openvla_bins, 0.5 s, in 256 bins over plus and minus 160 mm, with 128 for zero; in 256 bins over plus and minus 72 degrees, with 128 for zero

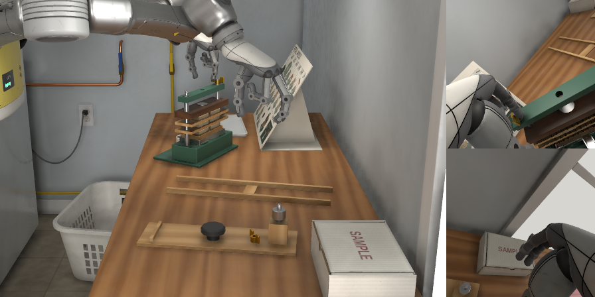R 74 -72 1322, 0 95 31, 87 15 -47, 66, tips 12 10 134, 26 92 136, 7 92 135, -11 44 71. L -61 -225 2037, 0 95 31, -92 -12 38, 26, tips 14 -23 134, 18 -84 136, 6 -47 80, -11 -43 71. Base. Camera 639, 0 -95 -31

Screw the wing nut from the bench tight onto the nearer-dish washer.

129 128 129 128 128 128 163 128 128 128 128 128 128 128 128 128 128 128 128 156 131 121 128 130 128 56 128 128 128 128 130 128 128 128 128 128 128 128 128 128 128
